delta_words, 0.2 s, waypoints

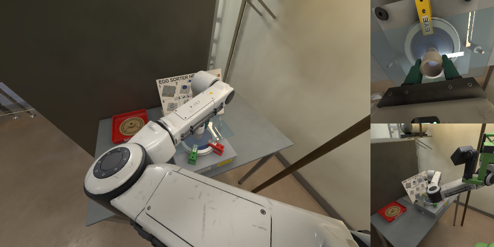R 66 449 375, 0 100 0, 94 0 35, 50. Base. Camera 1444, 0 75 66, 100 0 0

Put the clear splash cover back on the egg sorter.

R down 10 near 1 close 10 B500500500
